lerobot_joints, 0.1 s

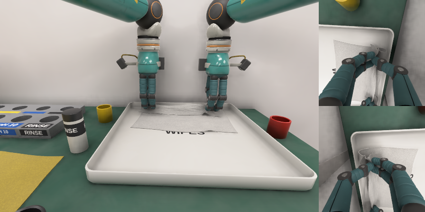R joints 104 45 -84 67 -85 80 46, 611 -153 849, 0 -1 -100, -100 3 0, 0, tips 0 -4 141, 12 7 145, -12 4 145. L joints 109 27 -86 52 -83 81 45, 616 29 852, 1 1 -100, 100 -5 1, 0, tips 0 7 142, 12 -1 145, -12 -2 144. Torso joints 426. Base. Head 0 20. Camera 195 0 1001, 94 0 -34, 0 -100 0
{"right_j1.pos": 104.1, "right_j2.pos": 45.2, "right_j3.pos": -83.9, "right_j4.pos": 67.4, "right_j5.pos": -85.0, "right_j6.pos": 80.2, "right_j7.pos": 46.1, "right_grip.pos": 0, "right_thumb_x.pos": 0.0, "right_thumb_y.pos": -3.9, "right_thumb_z.pos": 141.5, "right_index_x.pos": 11.5, "right_index_y.pos": 7.1, "right_index_z.pos": 145.0, "right_middle_x.pos": -11.5, "right_middle_y.pos": 4.4, "right_middle_z.pos": 145.0, "left_j1.pos": 109.2, "left_j2.pos": 26.5, "left_j3.pos": -86.0, "left_j4.pos": 51.7, "left_j5.pos": -82.6, "left_j6.pos": 80.7, "left_j7.pos": 45.0, "left_grip.pos": 0, "left_thumb_x.pos": 0.0, "left_thumb_y.pos": 7.5, "left_thumb_z.pos": 142.1, "left_index_x.pos": 11.5, "left_index_y.pos": -0.7, "left_index_z.pos": 145.0, "left_middle_x.pos": -11.5, "left_middle_y.pos": -1.5, "left_middle_z.pos": 144.3, "t1.pos": 426.3, "forward.pos": 0.0, "left.pos": 0.0, "turn_left.pos": 0.0, "pan.pos": -0.1, "tilt.pos": 20.1}

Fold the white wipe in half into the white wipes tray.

{"right_j1.pos": 104.1, "right_j2.pos": 45.3, "right_j3.pos": -83.9, "right_j4.pos": 67.4, "right_j5.pos": -85.1, "right_j6.pos": 80.2, "right_j7.pos": 46.2, "right_grip.pos": 0, "right_thumb_x.pos": 0.0, "right_thumb_y.pos": 17.2, "right_thumb_z.pos": 128.3, "right_index_x.pos": 11.5, "right_index_y.pos": -13.1, "right_index_z.pos": 133.7, "right_middle_x.pos": -11.5, "right_middle_y.pos": -15.3, "right_middle_z.pos": 134.0, "left_j1.pos": 109.2, "left_j2.pos": 26.7, "left_j3.pos": -86.0, "left_j4.pos": 51.8, "left_j5.pos": -82.6, "left_j6.pos": 80.8, "left_j7.pos": 45.2, "left_grip.pos": 0, "left_thumb_x.pos": 0.0, "left_thumb_y.pos": -14.9, "left_thumb_z.pos": 128.4, "left_index_x.pos": 11.5, "left_index_y.pos": 18.9, "left_index_z.pos": 133.3, "left_middle_x.pos": -11.5, "left_middle_y.pos": 16.3, "left_middle_z.pos": 134.0, "t1.pos": 426.3, "forward.pos": 0.1, "left.pos": 0.0, "turn_left.pos": 0.0, "pan.pos": 0.0, "tilt.pos": 20.1}
